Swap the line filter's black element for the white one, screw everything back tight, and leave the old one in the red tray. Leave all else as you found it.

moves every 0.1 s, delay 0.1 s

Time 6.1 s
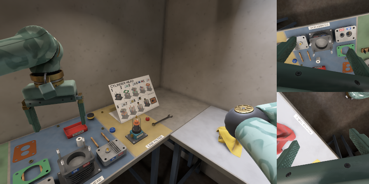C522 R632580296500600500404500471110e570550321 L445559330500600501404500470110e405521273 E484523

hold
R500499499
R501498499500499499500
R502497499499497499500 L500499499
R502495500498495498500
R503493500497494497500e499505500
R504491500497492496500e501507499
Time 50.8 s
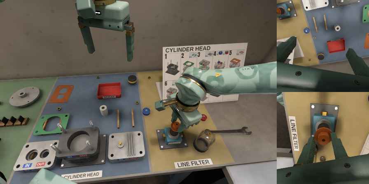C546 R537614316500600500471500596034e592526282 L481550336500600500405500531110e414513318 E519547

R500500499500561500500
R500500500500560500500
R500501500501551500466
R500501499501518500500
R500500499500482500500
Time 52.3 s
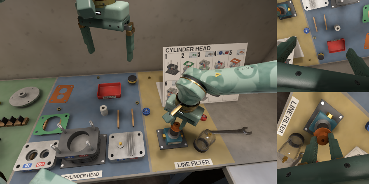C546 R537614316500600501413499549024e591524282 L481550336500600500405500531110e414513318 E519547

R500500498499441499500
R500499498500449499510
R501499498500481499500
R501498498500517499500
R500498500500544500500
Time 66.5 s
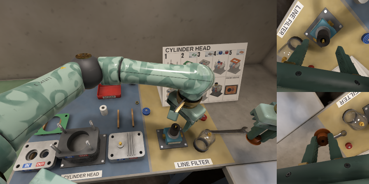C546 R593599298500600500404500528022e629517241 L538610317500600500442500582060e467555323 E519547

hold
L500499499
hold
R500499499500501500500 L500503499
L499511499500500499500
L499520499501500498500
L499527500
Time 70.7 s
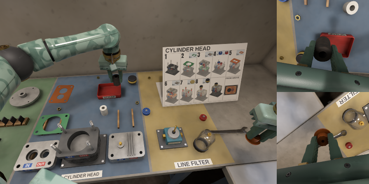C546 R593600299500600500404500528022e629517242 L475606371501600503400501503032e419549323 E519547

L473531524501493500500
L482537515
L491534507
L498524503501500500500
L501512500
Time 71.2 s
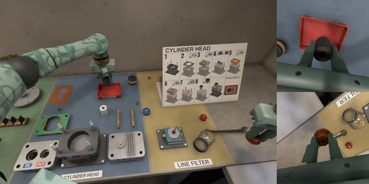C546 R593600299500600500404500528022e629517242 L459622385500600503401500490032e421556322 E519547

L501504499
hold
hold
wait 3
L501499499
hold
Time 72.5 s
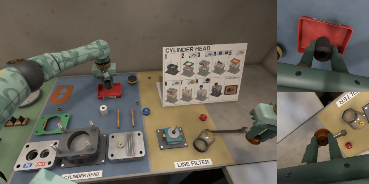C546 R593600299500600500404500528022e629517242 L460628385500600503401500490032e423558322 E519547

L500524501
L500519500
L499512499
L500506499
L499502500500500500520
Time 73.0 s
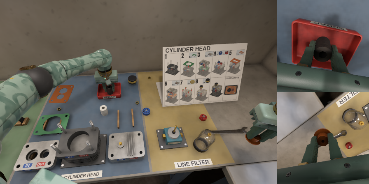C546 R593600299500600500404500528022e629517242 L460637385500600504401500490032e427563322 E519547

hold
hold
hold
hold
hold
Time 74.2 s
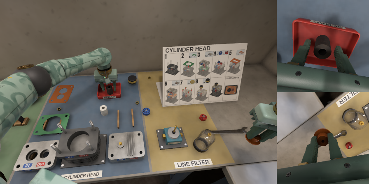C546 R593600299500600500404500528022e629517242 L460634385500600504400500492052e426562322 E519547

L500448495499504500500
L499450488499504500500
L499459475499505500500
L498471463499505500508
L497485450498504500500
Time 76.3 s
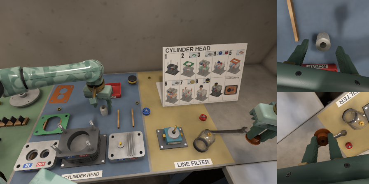C546 R593600299500600500404500528022e629517242 L458631350500600500401500513060e401559311 E519547

L500518499
L500509500
L500503500501500500469
hold
hold
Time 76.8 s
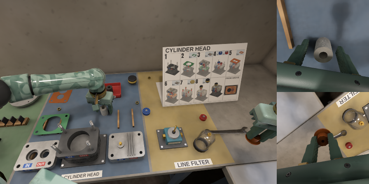C546 R593600299500600500404500528022e629517242 L458639350500600500401500514060e402563310 E519547

hold
hold
L499499500500500500496
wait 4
L500490499500504500500
L500479499500509500500e495487502
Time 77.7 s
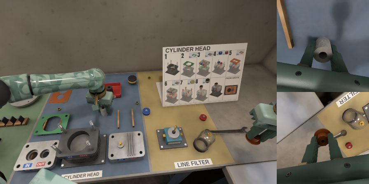C546 R593600299500600500404500528022e629517242 L458639350500600500401500514031e402563310 E519547

L500464500500511500500
L501453500499510500500
L501445500499510500500
L502442499500511500500
L508448496500511500500
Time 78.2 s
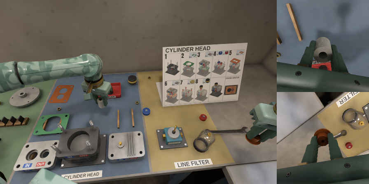C546 R593600299500600500404500528022e629517242 L458620350500600500405500530031e399554311 E519547

L517459492499510500500
L531473487499510500500
L543486482499510500500
L552494478500511500500
L555497477500511500500
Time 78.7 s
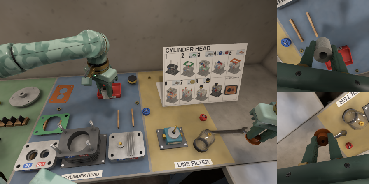C546 R593600299500600500404500528022e629517242 L468602346500600500411500546031e404547317 E519547

L557499475500510500500
L557499475500510499500
L557500475500511499500
L557499476500511499500
L557499475500510500500e555504506
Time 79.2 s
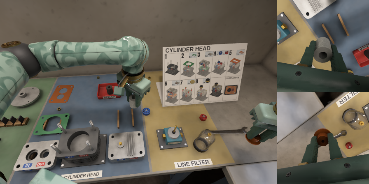C546 R593600299500600500404500528022e629517242 L500601333500600500423500564031e428548326 E519547

L556499475500510500500
L555500476500510499500
L552500478500510499500
L542504482500509499500
L531509486500508499500
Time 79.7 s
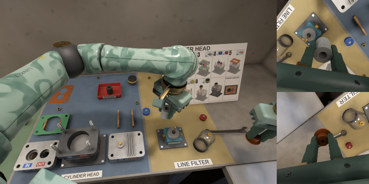C546 R593600299500600500404500528022e629517242 L526601322499600500435500576031e458548327 E519547

L517515492500505499500
L507517497e506517495
L501512499
hold
L500500500
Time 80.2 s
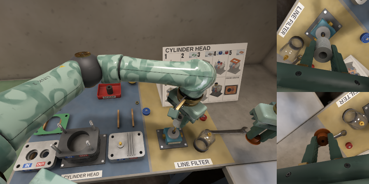C546 R593600298500600500404500528022e629517241 L538608317500600500442500582031e467554324 E519547

hold
L500501500
L500507500
L500516500
L499526499
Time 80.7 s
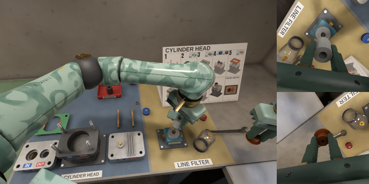C546 R593600299500600500404500528022e629517242 L538610317500600500442500582031e467555323 E519547

L499531499
L500527500
L500519500
L500513499
L499510499
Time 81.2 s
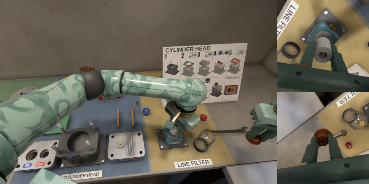C546 R593600299500600500404500528022e629517241 L538622317500600500442500582031e467563321 E519547

hold
L500502500
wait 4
L499499500
hold
hold
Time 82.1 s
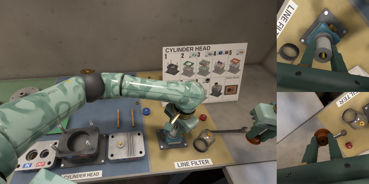C546 R593600299500600500404500528022e629517242 L538625317500600500442500582031e466565320 E519547

hold
L499499500500500500529
L499496500
L500488499500496500500
L500478499500492500500
L499464500500491500500
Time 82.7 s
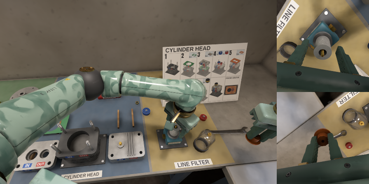C546 R593600299500600500404500528022e629517241 L538621317500600500439500579060e466563321 E519547

R498499500500499500500 L496454501500491500500
R491500502500494500500 L487455504500490500500e488470511
R481501506500489500500 L476463508500490500540e477475511
R468501510500486500500 L461476514500490500540e463483510
R457502514500485500500 L448485518500490501540e448487509
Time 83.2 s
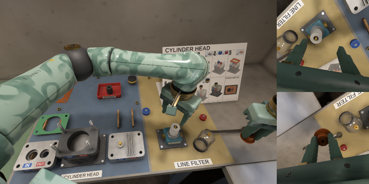C546 R587600300500600500402500518022e627517245 L531601320501600501426500568081e461550326 E519547

R449503516500486500500 L441492520499490501514e442492505
R444503518501486500500 L438494521499490500500e438493500
R443502519501486500500 L438494521500490500500e439495494
R443503519501485501500 L438494521500490501500e440496489
R444503518500485501500 L441494519500490501500
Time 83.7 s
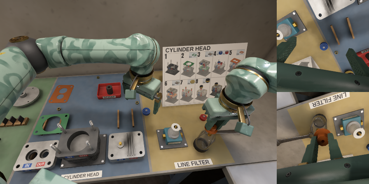C546 R560602309501600500400501492022e613516265 L501597330501600501415501553110e431545327 E519547

R448504516500486500500 L447495518499490501500
R459508513501486500500 L459496514500490501500
R471513509501486501500 L473497509500491501500
R484516506500486501500 L487498504
R494517502500487500500 L496499501500498500500
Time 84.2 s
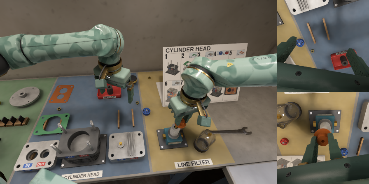C546 R538607316500600500406500466022e595520279 L480595337500600500408500538110e410543320 E519547

R499511500501491500500
hold
hold
hold
hold
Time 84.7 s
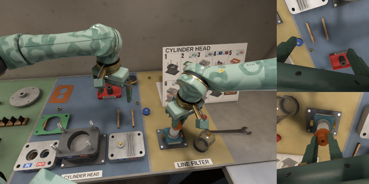C546 R537610316500600500410500457022e593523281 L479595337500600500407500537110e409542320 E519547

R501500500
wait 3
R500501500
R500503500
R499505500
R499505500
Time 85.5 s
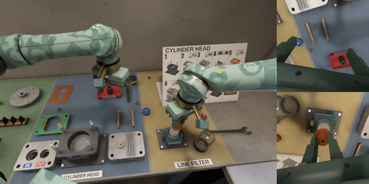C546 R538611316500600500410500457022e593523281 L479595337500600500407500538110e409542320 E519547

R500505499
R500505499
R500503499
R501502500
R501502499
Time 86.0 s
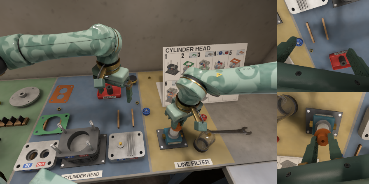C546 R537614316500600500410500457022e592525281 L479595337500600500407500538110e409542320 E519547

hold
L500500500
R501500500
hold
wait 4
R501500499500515500500
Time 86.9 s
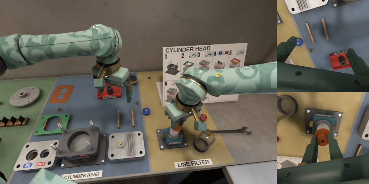C546 R537614316500600500410500457022e593525282 L479595337500600500407500538110e409542320 E519547

R501500499500532500500
R501500499500547500500
R501500499500556500500
R501500500500561500500
R501501500500563500500
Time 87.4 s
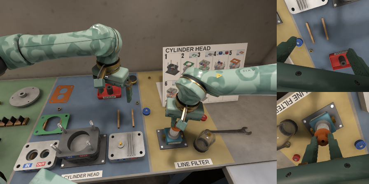C546 R537614316500600500403500526022e593527281 L479595337501600500407500537110e409542320 E519547

R501501499500563500500
R501501499500562500500
R502501499500563500500
R502501499500563500500
R502501499500563500500
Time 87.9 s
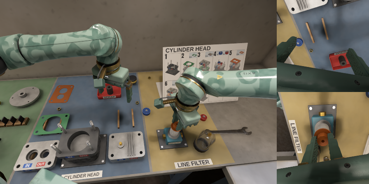C546 R537614316500600500471500596022e595531281 L479595337501600500407500538110e409542320 E519547

R502501499501563500500 L501499499
R502502499501564500500
R502502498500563500500
R502502498500563499500
R502502498500562499500
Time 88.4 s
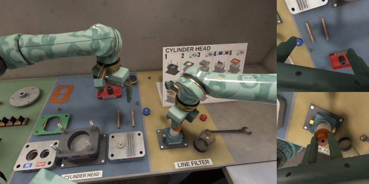C546 R537614317500600500581500559022e597537280 L479595337501600500407500538110e409542320 E519547

R501502498500563500500
R501502498500563500500
R501502498500563500500
R501502498500563500500
R501502498500563499500
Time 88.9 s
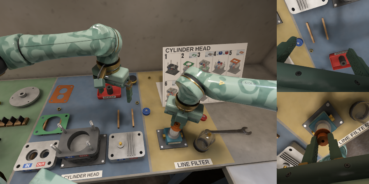C546 R537614317500600500588500452022e598544279 L479595337501600500407500538110e409542320 E519547

R500502498500562500500
R500502498500563500500
R500502498500562500500e500522495
R500502498501561500500
R500502498501552500512
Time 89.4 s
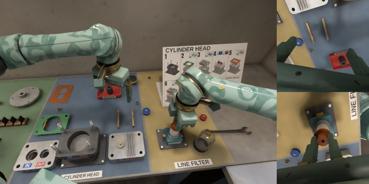C546 R537614316500600500496500400022e599553277 L479595337500600500407500538110e409542320 E519547

R500501499500520500500
R499500501500484500500
R499498501500458500500
R499499500500446500500
R500499500499441500500
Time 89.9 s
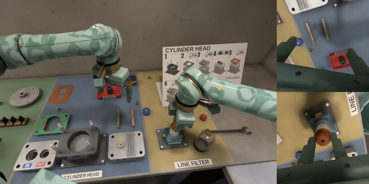C546 R537614316500600500503500400034e598554277 L479595337500600500407500537110e409542320 E519547

R500499500499440500500
R500499499500440500500
R500499499500440500500
R500499499500440500500
R500499500499439500500
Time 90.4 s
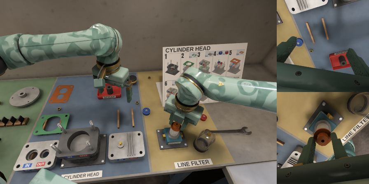C546 R537614317500600500590500456034e598545279 L479595337500600500407500538110e409542320 E519547

R500499500499440500500
R500499500500440500500
R500499499500440501500
R500499499500440500500
R500499500500440500500
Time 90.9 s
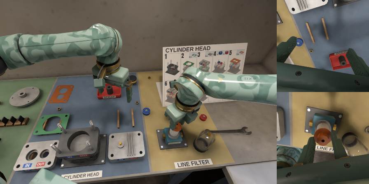C546 R537614316500600500581500559034e597538280 L479595337500600500407500538110e409542320 E519547

R500500500499440500500
R500499500499441500500
R500499499500440500500
R500499499500439500500
R500499500500440500500
